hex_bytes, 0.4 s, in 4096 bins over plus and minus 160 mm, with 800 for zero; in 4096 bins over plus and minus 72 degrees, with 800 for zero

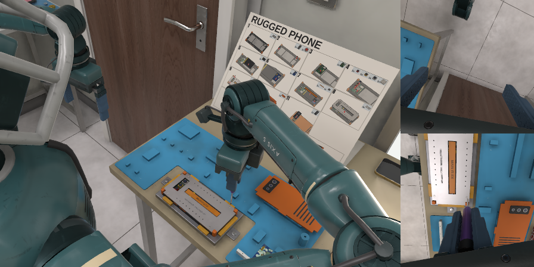R 86 538 439, 0 100 0, 44 -1 90, 14. L -262 513 644, -1 100 1, -84 -1 54, 110. Base. Camera 1495, 2 68 73, 100 -3 0

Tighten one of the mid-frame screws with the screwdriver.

7FE80180E803801390FFF800800800800800800000800800800
